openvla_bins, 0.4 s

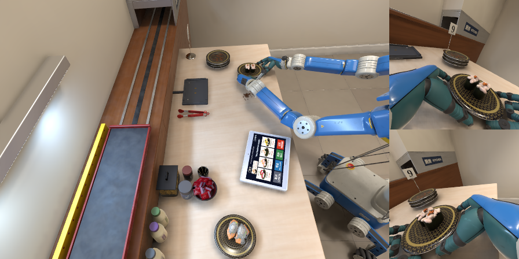R 390 -364 1410, -79 46 40, -13 -77 62, 60, tips 15 -7 124, 14 102 125, 6 34 75. L 310 -308 1376, 43 -29 85, 89 30 -34, 59, tips 16 6 125, 14 -102 125, 6 -34 76. Base. Camera 934, -9 -61 -79

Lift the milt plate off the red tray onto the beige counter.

130 128 128 127 120 120 152 128 128 128 127 129 128 128 128 128 128 128 128 128 125 126 188 128 132 127 128 122 126 129 122 126 128 128 128
